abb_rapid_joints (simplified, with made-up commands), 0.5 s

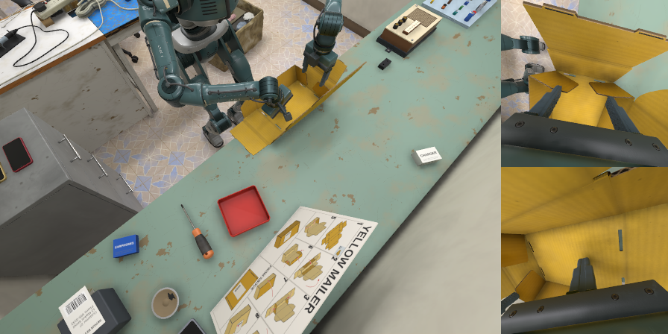R joints 69 29 -72 82 88 -74 48, 526 -55 824, 1 45 -90, 0 -90 -45, 0. L joints 100 24 -103 80 -78 82 -38, 524 105 892, -1 -1 -100, 100 -4 -1, 82. Torso joints 312. Base. Camera 868 -527 1576, -30 26 -92, 68 74 -2
T_ROB_R: MoveAbsJ [69.4,28.9,-72.5,81.6,88.4,-73.9,47.8], v10, fine, tool0;
T_ROB_R: g_MoveTo 0.0;
T_ROB_L: MoveAbsJ [100.1,24.2,-103.4,80.4,-78.4,82.3,-37.8], v10, fine, tool0;
T_ROB_L: g_MoveTo 82.3;
Set_torso [312.2];
Set_base [0.0,0.0,0.0];

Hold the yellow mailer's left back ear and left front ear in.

T_ROB_R: MoveAbsJ [65.6,44.3,-65.4,82.3,100.8,-75.2,31.6], v300, fine, tool0;
T_ROB_R: g_MoveTo 0.6;
T_ROB_L: MoveAbsJ [98.8,24.3,-104.3,80.7,-79.7,80.5,-36.7], v20, fine, tool0;
T_ROB_L: g_MoveTo 83.3;
Set_base [0.1,-0.1,0.0];
